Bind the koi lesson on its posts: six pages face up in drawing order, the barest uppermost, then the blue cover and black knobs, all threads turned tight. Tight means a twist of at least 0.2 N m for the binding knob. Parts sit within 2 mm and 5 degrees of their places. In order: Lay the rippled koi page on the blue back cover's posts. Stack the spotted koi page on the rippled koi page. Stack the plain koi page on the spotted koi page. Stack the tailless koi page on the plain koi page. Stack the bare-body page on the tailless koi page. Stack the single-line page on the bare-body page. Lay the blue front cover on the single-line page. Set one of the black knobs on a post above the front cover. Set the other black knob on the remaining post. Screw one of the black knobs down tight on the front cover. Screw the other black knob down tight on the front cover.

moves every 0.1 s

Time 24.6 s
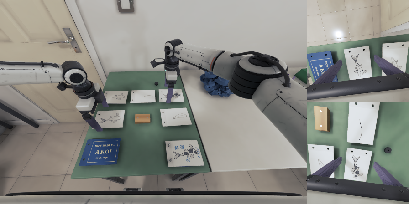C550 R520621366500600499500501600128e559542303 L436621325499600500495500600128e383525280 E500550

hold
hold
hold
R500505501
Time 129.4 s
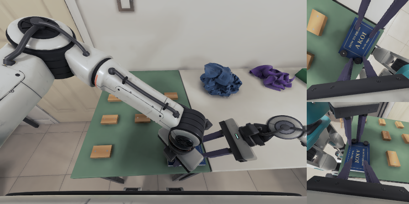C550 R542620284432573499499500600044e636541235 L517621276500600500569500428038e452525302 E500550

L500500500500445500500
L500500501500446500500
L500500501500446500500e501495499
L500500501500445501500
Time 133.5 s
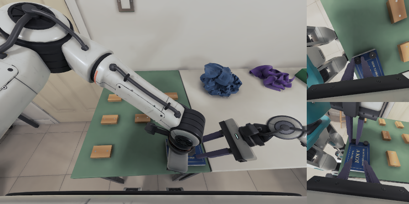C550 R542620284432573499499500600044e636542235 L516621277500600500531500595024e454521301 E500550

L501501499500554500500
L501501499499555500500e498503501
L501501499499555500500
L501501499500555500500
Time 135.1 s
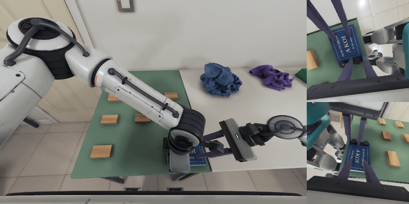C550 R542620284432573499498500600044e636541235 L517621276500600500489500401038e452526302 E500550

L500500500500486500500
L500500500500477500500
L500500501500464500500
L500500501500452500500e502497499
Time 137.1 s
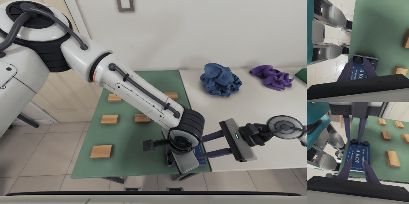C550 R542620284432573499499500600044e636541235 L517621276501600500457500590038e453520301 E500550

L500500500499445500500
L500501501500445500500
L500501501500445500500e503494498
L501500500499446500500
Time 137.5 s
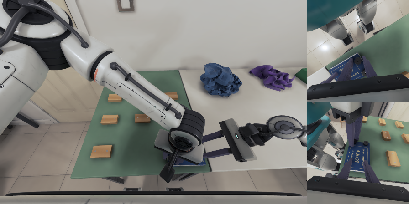C550 R542620284432573499499500600044e636541235 L517621277500600500404500528038e455518300 E500550

L501500500499446500500
L500500500500447500476e503492497
L500500500500455500500
L500500500500466500500
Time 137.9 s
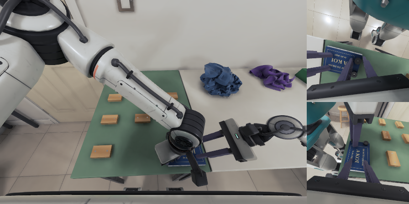C550 R542620284432573499499500600044e636541235 L517621276500600500412500453038e456515299 E500550

L500500501500481500500
hold
L500500500500499500500
hold
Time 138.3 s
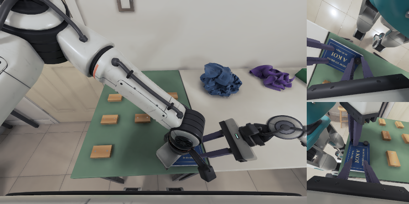C550 R542620284432573499499500600044e636541235 L517621276500600500421500438025e456515299 E500550

hold
hold
L500500500500523500500
L500500500500546500500e497504502
L500500500500554500500
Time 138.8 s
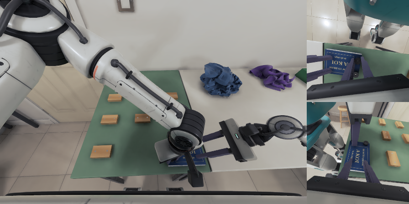C550 R542620284432573499499500600044e636541234 L517621276500600500402500478025e455516299 E500550

L500500500500554500500
L500500500500554500500e497505502
L500500500500554500500
L501500500500554500500
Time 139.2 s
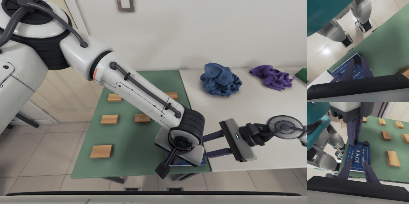C550 R542620284432573499499500600044e636541234 L516621276500600500418500557025e454519300 E500550

L501500500500554500500e499504501
L501500500500554500500
L501500500500554500500
L501500500500554500500e499502501
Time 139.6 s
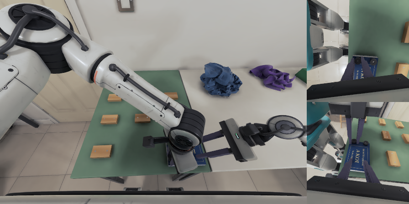C550 R542620284432573499499500600044e636541234 L517621276500600500486500599025e453521301 E500550

L501500500500554500500
L501500500500554500500
L501500500500554499500e498503501
L501500500500554499500
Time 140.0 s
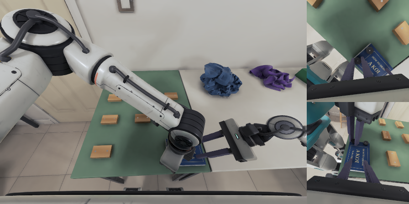C550 R542620284432573499498500600044e636542234 L517621277500600500564500577025e453523301 E500550

L501500500500554500500
L501500500500554500500e498502501
L501500500500554500500
L500500500500554500500
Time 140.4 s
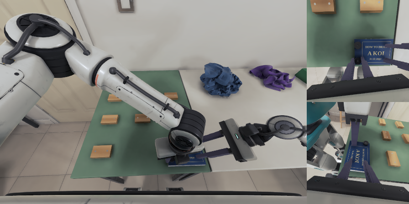C550 R542620284432573499498500600044e636541235 L517621277500600500600500506025e453524302 E500550

L500500500500554500500e497501501
L500500500500554500500
L500500500500554500500
L500500500499554500500e500501500
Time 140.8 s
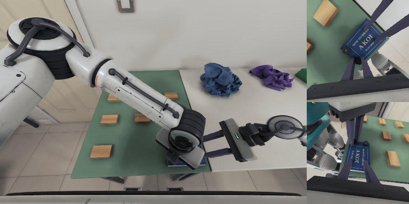C550 R542620284432573499498500600044e636541234 L517621277500600500572500430025e452525302 E500550

L500499500499554500500
L500499500500553500500
L500499500500551500513e500500500
L500499500500541500500
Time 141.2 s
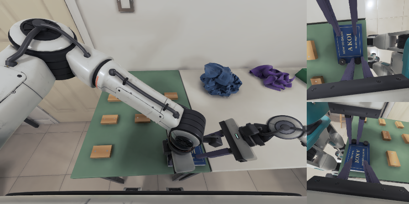C550 R542620284432573499498500600044e636541234 L517621276500600500502500400025e452526302 E500550

L500499500500527500500
L500499500500510500500
L500500500500496500500
L500501501500486500500
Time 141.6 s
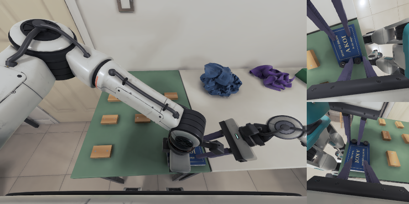C550 R542620284432573499498500600044e636541235 L517621276500600500492500400038e452526302 E500550

L500501501500477500500
L500500500500464500500e499497500
L500500500500452500500
L500500500500446500500
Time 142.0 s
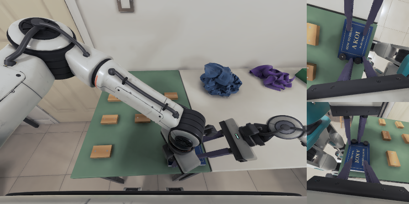C550 R542620284432573499498500600044e636541235 L516621276500600500550500414038e452526302 E500550

L501500500500445500500e500497500
L500500500500445500500
L500500501500445500500e501496499
L500500501500446500500
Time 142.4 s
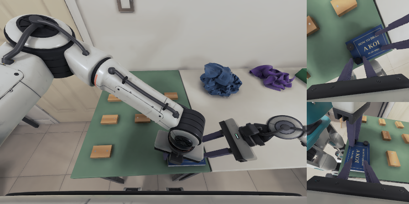C550 R542620284432573499498500600044e636541235 L517621277500600500598500480038e452524302 E500550

L500500500500446500500
L500500500500445500500e502496499
L500501501500445500500
L501501501500445500500
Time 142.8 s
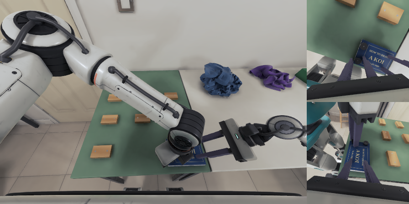C550 R542620284432573499498500600044e636541235 L517621277500600500580500559038e452523302 E500550

L500500500499446500500e501496499
L500500500499446500500
L500500500500445501500
L501500500500445501500e505496498
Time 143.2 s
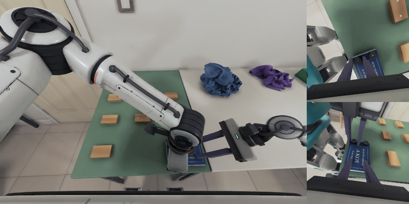C550 R542620284432573499499500600044e636541235 L517621276500600500510500600038e453522301 E500550

L501500500500446500500
L500500500500446500500
L499500500500445500500e501495499
L500500501500445500500
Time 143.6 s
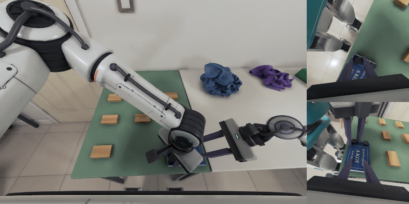C550 R542620284432573499499500600044e636542235 L517621276500600500433500574038e454520301 E500550

L500500500500445500500e502494498
L500500500500445500500
L500500500500446500500e502494498
L501500501500446500500
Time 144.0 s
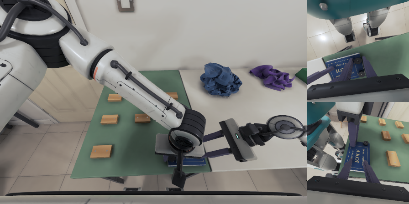C550 R542620284432573499499500600044e636541234 L517621277500600500400500500038e455517300 E500550

L501501500499447500476e502493498
L500501500499455500500
L500500500500466500500
L500500500500481500500
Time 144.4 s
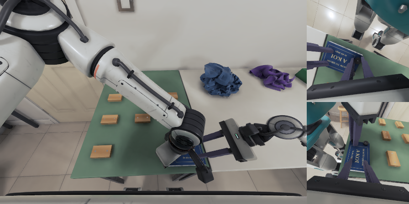C550 R542620284432573499499500600044e636541235 L517621276500600500418499443026e456515299 E500550

L500500500500494500500
hold
hold
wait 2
L500500500500522500500
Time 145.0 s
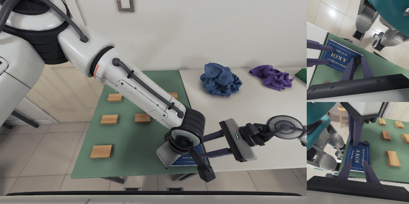C550 R542620284432573499499500600044e636541234 L517621276500600500417499445026e456515299 E500550

L500500500500544500500
L500500500500552499500e497505502
L500500500500553499500
L500500500500552500500
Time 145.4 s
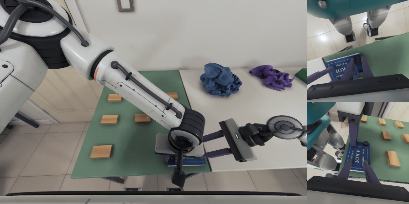C550 R542620284432573499499500600044e636541235 L517621276500600500402500520026e455518300 E500550

L500500500500552500500e499504501
L500500500500553500500
L500500500500553500500
L500500500500552500500e498503501
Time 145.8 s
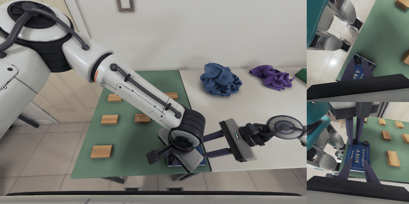C550 R542620284432573499499500600044e636541234 L517621276500600500446500584026e454520301 E500550

L500499500500552500500
L500499500500552500500
L500499500500552500500e499504501
L500499500500553500500
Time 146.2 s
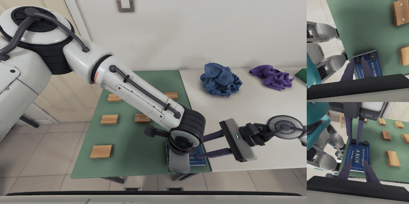C550 R542620284432573499498500600044e636541234 L517621276500600500523500597026e453522301 E500550

L500499500500553500500e500501500
L500499500500552500500
L500499500500552500500
L500499500500553500500e500501500
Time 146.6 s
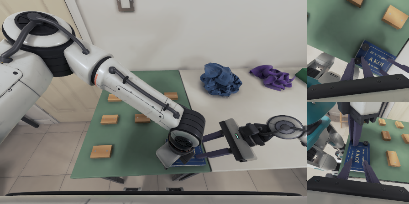C550 R542620284432573499498500600044e636541234 L517621276500600500586500552026e453523302 E500550

L500499500500553500500
L500499500500553500500
L500499500500553500500e500501500
L500499500500553500500
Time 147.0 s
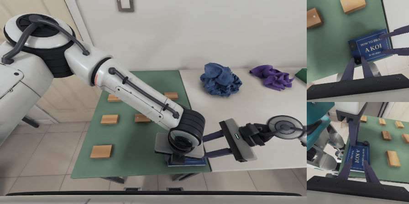C550 R542620284432573499499500600044e636541234 L517621276500600500597500475026e452524302 E500550

L500499500500553500500
L500499500500550500500
L501499500500546500500e500499500
L501500500500540500500
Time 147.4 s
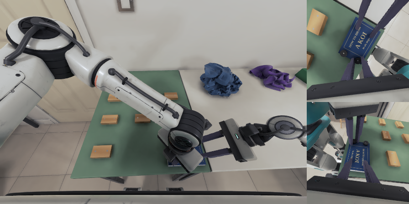C550 R542620284432573499499500600044e636541234 L517621276500600500556500417024e452525302 E500550

L501500500500535500500
L501500500500532500500
L501500500500529500500
L501500500500526500500
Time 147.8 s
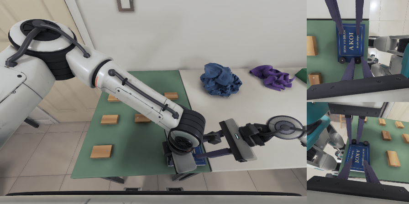C550 R542620284432573499499500600044e636541234 L517621277500600500514501401024e452526302 E500550

L501500500500523500500e500498500
L501500500500520500500
L501500500500517500500
L501500500500511500500
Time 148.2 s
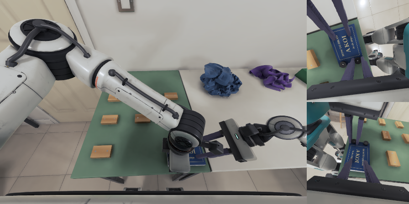C550 R542620284432573499499500600044e636541235 L517621277500600501488501401024e452526302 E500550

hold
hold
L501500500500502500536
hold
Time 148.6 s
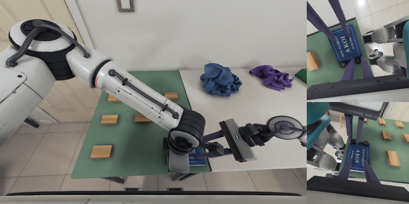C550 R542620284432573499499500600044e636541234 L517621277500600501486501401024e452526302 E500550

hold
hold
hold
hold
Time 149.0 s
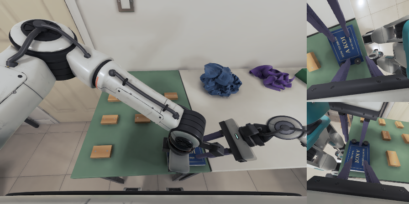C550 R542620284432573499499500600044e636541235 L517621276500600501485501401060e452526302 E500550

R501503500 L499498500
R501494500 L499489500
R502483500 L499478501500499500500
R507470501 L492469502500496500500
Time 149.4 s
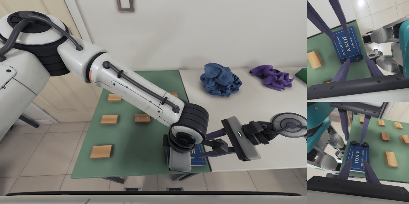C550 R543615284433574499499500600044e636540233 L516614277500600501486501401060e450523302 E500550

R516463502 L483465502500493500500e476477498
R526467503 L472469504500489500500e467477497
R533475503 L466476504499485500500e461482496
R533481504 L467482504499486500500
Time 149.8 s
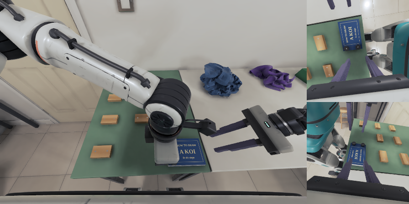C550 R555602286433574500499499600044e636536223 L504602278501600500505500400060e436514301 E500550

R528485503 L472486504500488501500
R520489502 L479490503500491501500
R513493502e501502495 L486494502500494501500
R507497501 L493497501
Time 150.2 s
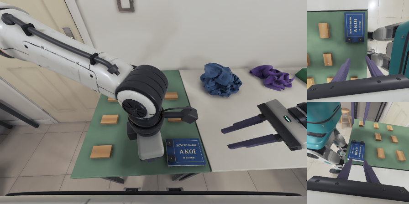C550 R563597287433574500499499600044e636535218 L495597279501600501516501401060e425511299 E500550

hold
hold
hold
hold
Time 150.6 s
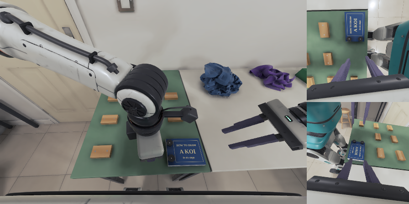C550 R563597286433574499499500600044e636535218 L495597279500600501516501401060e425511298 E500550

R500500500
hold
hold
hold
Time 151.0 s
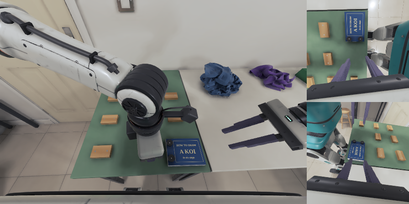C550 R563597286433574499499500600044e636535218 L495597279500600501516501401060e425511298 E500550

hold
hold
hold
hold
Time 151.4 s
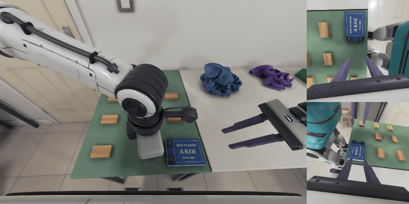C550 R563597286433574499499500600044e636535218 L495597279500600501516501401060e425511298 E500550

done
